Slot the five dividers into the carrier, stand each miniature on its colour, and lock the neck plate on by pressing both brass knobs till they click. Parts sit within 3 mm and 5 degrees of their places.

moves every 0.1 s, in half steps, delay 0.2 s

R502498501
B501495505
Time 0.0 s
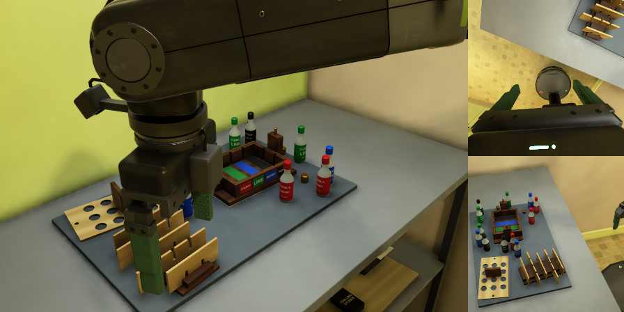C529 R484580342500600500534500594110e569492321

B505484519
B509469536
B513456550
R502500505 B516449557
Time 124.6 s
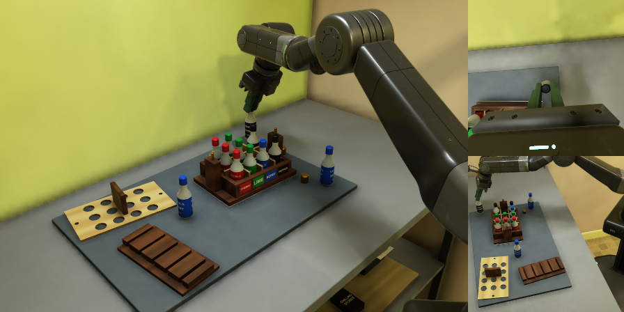C529 R508620543473592530573500568016e549548437

R510412456
R515428438
R519444417
R520458407
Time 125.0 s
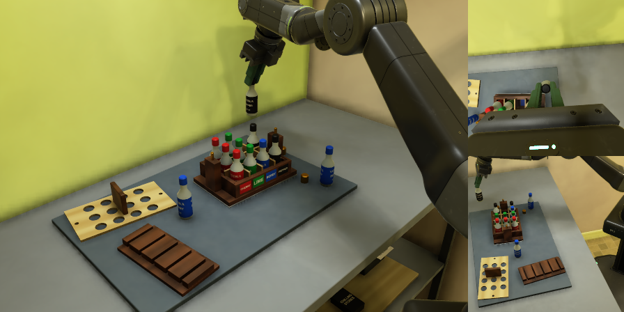C529 R509600537473591530573500568016e553533428

R521466405
R520474411
R518500428
R513532446
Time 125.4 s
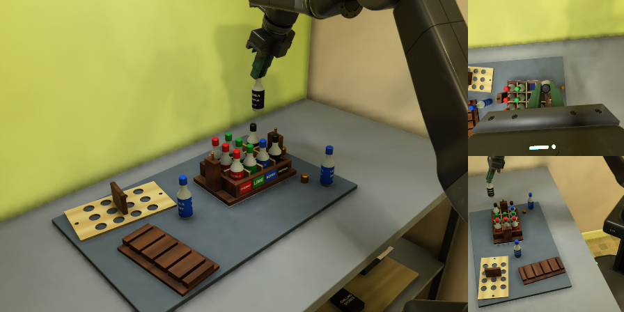C529 R513592520472591530573499568016e557518416

R507566465
R504584480
R501580489
R501558494
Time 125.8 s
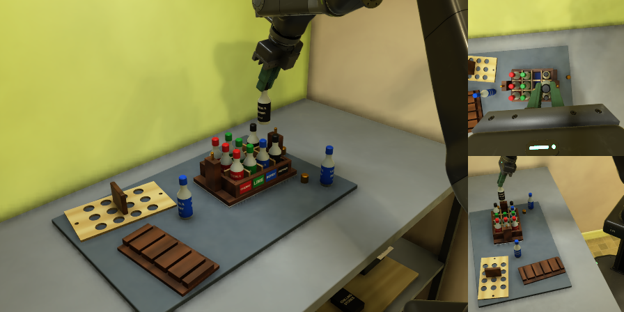C529 R516601507473591530573500568016e559512409

R502530496
R501512498
hold
hold
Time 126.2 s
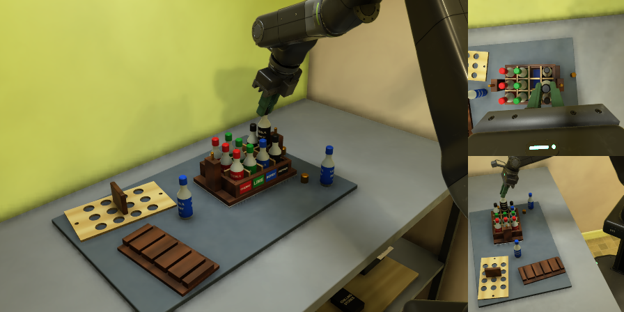C529 R516612507473592530573500568016e557514411

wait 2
R503520499
R503544499
R501562498
R501564498
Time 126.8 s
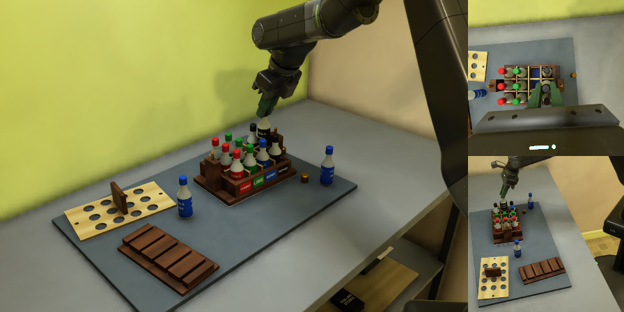C529 R516615507473591530573500568016e556516413

R501542498
R501516498500500500511
R502502496
hold
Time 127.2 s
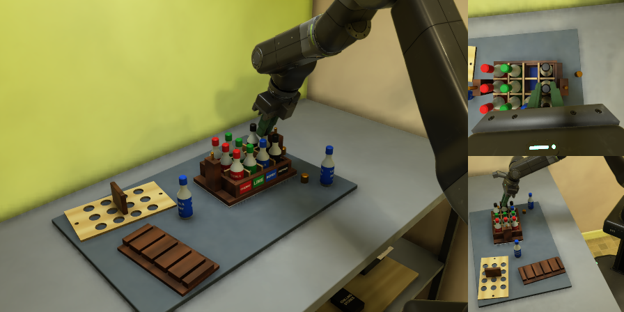C529 R515627507473591530573500568016e554520416

hold
hold
hold
hold
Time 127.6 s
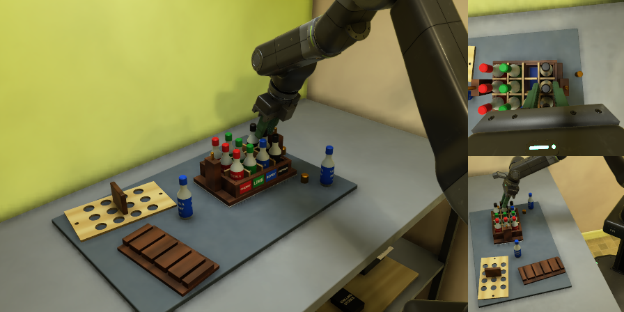C529 R516627507473592529573500568027e554520416

hold
R501480498500500500503
R505464496
R519454490497500496500
R536454483491500491500
R561470471485500485500
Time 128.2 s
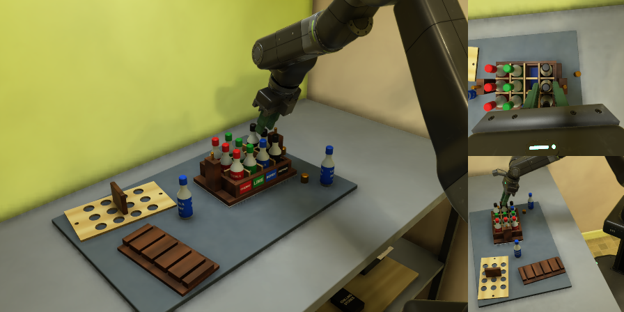C529 R516622507473592529573500568030e555518415

R581490462480500482500
R593508457477500479500
R596518456476500478500
R593522457477500479500
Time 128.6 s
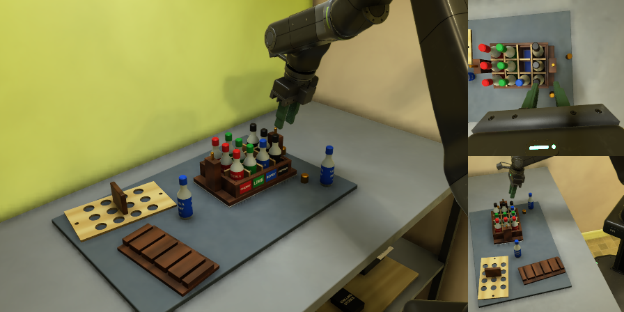C529 R533618499485598516573500568030e561514412

R588522458479500480500
R572516466485500485500
R552512475
R528506485499500497500
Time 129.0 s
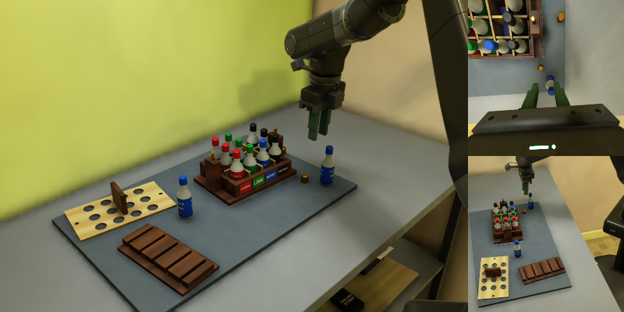C529 R551623491499600501573500569030e566513413

R511502492
R504500497
hold
hold
